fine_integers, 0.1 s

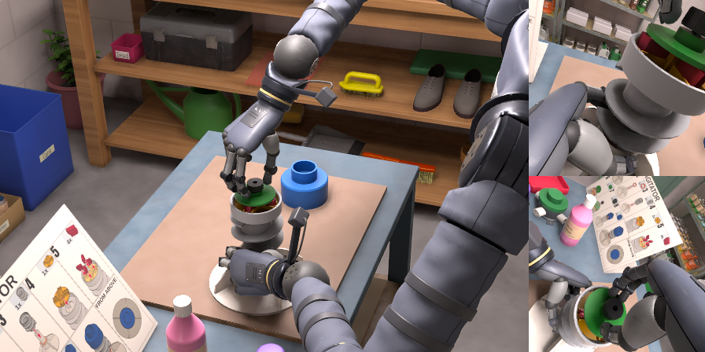R 493 9 225, 0 -1 -100, 55 84 -1, 35, tips 14 21 125, 24 71 126, 6 72 125, -10 41 63, -22 39 56. L 490 15 73, 18 -83 -53, -98 -21 0, 59, tips 15 -11 124, 24 -85 125, 6 -85 125, -10 -43 56, -22 -42 51. Base. Camera 18 1151 1040, 31 -78 -54, -94 -35 -4
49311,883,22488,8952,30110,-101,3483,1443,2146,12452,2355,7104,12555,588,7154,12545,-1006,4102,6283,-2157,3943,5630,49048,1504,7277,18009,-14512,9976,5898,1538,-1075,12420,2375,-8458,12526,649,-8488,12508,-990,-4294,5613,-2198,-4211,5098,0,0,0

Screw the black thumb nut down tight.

49346,897,22576,4607,31031,53,3514,1497,2201,12453,2348,7094,12555,585,7124,12540,-1010,4145,6455,-2150,3942,5810,49038,1515,7178,18019,-14516,9958,4456,1570,-4269,11738,2221,-6762,12333,541,-6756,12128,-1000,-4318,5609,-2150,-4169,5127,5,1,-1
